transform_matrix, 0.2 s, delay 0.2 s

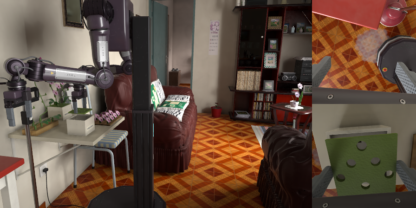R 296 -114 151, 0 -1 -100, -15 -99 1, 107. L 341 441 253, 0 0 -100, 0 -100 0, 110. Base. Camera -240 1373 542, 4 -97 -23, -100 -4 0
right matrix: 0.988 -0.155 0.001 0.296 -0.155 -0.988 -0.008 -0.114 0.003 0.007 -1.000 0.151; gripper: 0.107
left matrix: 1.000 0.000 -0.002 0.341 0.000 -1.000 -0.002 0.441 -0.002 0.002 -1.000 0.253; gripper: 0.110
base: 0.000 0.000 0.000

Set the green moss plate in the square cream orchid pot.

right matrix: 0.986 -0.166 0.000 0.294 -0.166 -0.986 -0.001 -0.106 0.000 0.001 -1.000 0.126; gripper: 0.103
left matrix: 1.000 0.000 -0.001 0.342 0.000 -1.000 0.000 0.439 -0.001 0.000 -1.000 0.253
